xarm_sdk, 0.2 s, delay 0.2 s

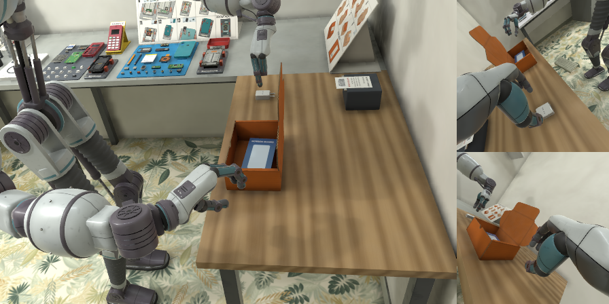R 553 -304 873, 50 50 -71, 50 50 71, 39, tips 21 28 153, 30 87 155, 6 88 155. L 583 309 844, 0 0 -100, 2 100 0, 43, tips 22 -14 153, 21 -102 155, 8 -54 93. Base. Camera 718 -963 1531, -18 76 -62, 98 13 -11
right.set_servo_cartesian([553.3, -304.3, 873.2, 134.9, 0.1, 135.3])
right.set_gripper_position(282)
right.move_thumb(21.2, 27.7, 152.8)
right.move_index(30.0, 87.4, 154.8)
right.move_middle(6.2, 87.7, 155.0)
left.set_servo_cartesian([582.8, 309.3, 843.8, -179.8, 0.2, 178.7])
left.set_gripper_position(309)
left.move_thumb(21.8, -14.2, 153.2)
left.move_index(21.5, -101.6, 154.8)
left.move_middle(8.3, -54.2, 93.0)
base.move(0.0, 0.0, 0.0)

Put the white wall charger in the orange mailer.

right.set_servo_cartesian([553.1, -304.5, 873.3, 134.8, 0.1, 135.3])
right.set_gripper_position(283)
right.move_thumb(21.6, 27.1, 152.9)
right.move_index(30.0, 87.6, 154.8)
left.set_servo_cartesian([582.3, 313.0, 824.0, -179.8, 0.1, 179.1])
left.set_gripper_position(280)
left.move_thumb(21.8, -19.2, 153.2)
left.move_index(21.5, -98.6, 154.8)
left.move_middle(8.2, -54.2, 93.4)
